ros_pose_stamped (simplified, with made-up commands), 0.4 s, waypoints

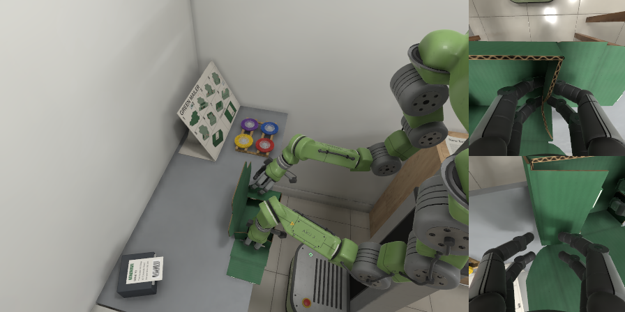R 477 -88 92, 53 19 -83, 4 97 25, 37, tips 18 -28 147, 18 26 146, -18 27 147, -18 -28 147. L 456 111 20, 23 -1 -97, 5 100 0, 0, tips 18 4 144, 18 -9 144, -18 -8 146, -18 6 146. Base. Camera 401 540 1016, 17 -62 -77, -97 -25 -1
right_pose: {position: {x: 0.4772, y: -0.0884, z: 0.0925}, orientation: {x: 0.053, y: 0.954, z: 0.117, w: 0.271}}
right_gripper: {position: 0.0374}
right_thumb: {thumb_x: 0.0184, thumb_y: -0.0278, thumb_z: 0.1466}
right_index: {index_x: 0.0184, index_y: 0.0256, index_z: 0.1458}
right_middle: {middle_x: -0.0184, middle_y: 0.0274, middle_z: 0.1465}
right_ring: {ring_x: -0.0184, ring_y: -0.0282, ring_z: 0.1468}
left_pose: {position: {x: 0.4559, y: 0.1112, z: 0.0201}, orientation: {x: 0.022, y: 0.993, z: -0.003, w: 0.117}}
left_gripper: {position: 0.0000}
left_thumb: {thumb_x: 0.0183, thumb_y: 0.0036, thumb_z: 0.1441}
left_index: {index_x: 0.0184, index_y: -0.0090, index_z: 0.1443}
left_middle: {middle_x: -0.0184, middle_y: -0.0077, middle_z: 0.1461}
left_ring: {ring_x: -0.0184, ring_y: 0.0058, ring_z: 0.1462}
base: {forward: 0.0000, left: 0.0000, turn_left: 0.000}

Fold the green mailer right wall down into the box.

right_pose: {position: {x: 0.4820, y: -0.0770, z: 0.0676}, orientation: {x: 0.039, y: 0.922, z: 0.031, w: 0.385}}
right_gripper: {position: 0.0431}
right_thumb: {thumb_x: 0.0181, thumb_y: -0.0280, thumb_z: 0.1466}
right_index: {index_x: 0.0184, index_y: 0.0316, index_z: 0.1478}
right_middle: {middle_x: -0.0184, middle_y: 0.0277, middle_z: 0.1466}
right_ring: {ring_x: -0.0184, ring_y: -0.0286, ring_z: 0.1469}
left_pose: {position: {x: 0.4549, y: 0.1117, z: 0.0061}, orientation: {x: 0.023, y: 0.992, z: -0.003, w: 0.124}}
left_thumb: {thumb_x: 0.0184, thumb_y: -0.0107, thumb_z: 0.1370}
left_index: {index_x: 0.0184, index_y: 0.0160, index_z: 0.1322}
left_middle: {middle_x: -0.0184, middle_y: 0.0171, middle_z: 0.1324}
left_ring: {ring_x: -0.0184, ring_y: -0.0198, ring_z: 0.1310}
base: {forward: 0.0000, left: 0.0001, turn_left: 0.000}
